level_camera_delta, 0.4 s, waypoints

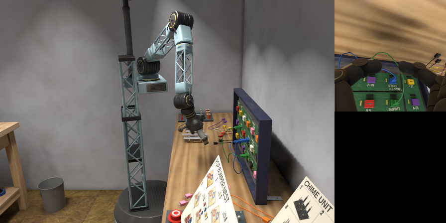R 184 600 1440, 41 90 16, -19 -8 98, 30, tips 0 -28 158, 30 122 159, 0 26 160, -30 124 158. Base. Camera 753, -1 28 96, 100 5 0

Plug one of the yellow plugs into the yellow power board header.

R512489655500468501499t500500500i500504496m500501500r500502498 B500500500
